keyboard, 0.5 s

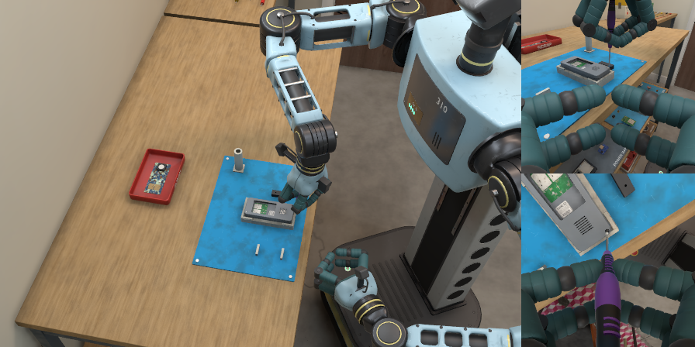R 97 1056 752, -4 100 5, 70 -1 71, 3, tips 18 -10 107, 19 9 108, -19 5 109, -19 -4 109. L 148 1058 616, -42 12 90, 91 0 42, 3, tips 19 10 109, 19 -10 109, -19 -10 109, -19 10 109. Base. Camera 1135, 0 79 62, 100 0 0

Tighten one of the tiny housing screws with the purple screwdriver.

R> a1 f1 w2 k1 l1 x3 L> x1
